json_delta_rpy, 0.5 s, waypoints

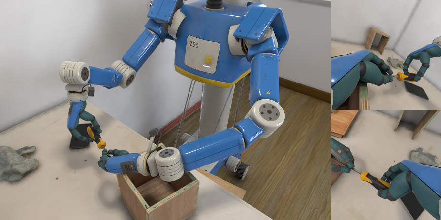R 640 -107 859, -37 39 -84, 82 -28 -50, 24, tips 14 27 124, 23 65 125, 6 66 125. L 670 1 860, -28 -88 -38, -95 31 -2, 0, tips 15 -39 125, 24 -53 126, 6 -55 126. Base. Camera 1004 483 1443, -64 -49 -59, -61 79 0

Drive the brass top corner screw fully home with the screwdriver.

{"right": {"position": {"x": 1.7, "y": 2.1, "z": -0.6}, "rotation": {"roll": 1.8, "pitch": 4.4, "yaw": -0.1}, "grip": 0.11, "thumb": {"thumb_x": 0.5, "thumb_y": 3.0, "thumb_z": -1.0}, "index": {"index_x": 0.0, "index_y": -0.9, "index_z": -0.4}, "middle": {"middle_x": 0.0, "middle_y": -1.0, "middle_z": -0.5}}, "left": {"position": {"x": -2.4, "y": -1.6, "z": -6.7}, "rotation": {"roll": -1.5, "pitch": 1.4, "yaw": 0.0}, "thumb": {"thumb_x": 0.2, "thumb_y": -7.8, "thumb_z": -2.8}, "index": {"index_x": -0.9, "index_y": 4.0, "index_z": -1.7}, "middle": {"middle_x": 0.1, "middle_y": 3.5, "middle_z": -1.9}}, "base": {"forward": 0.8, "left": 0.2, "turn_left": 0.0}}
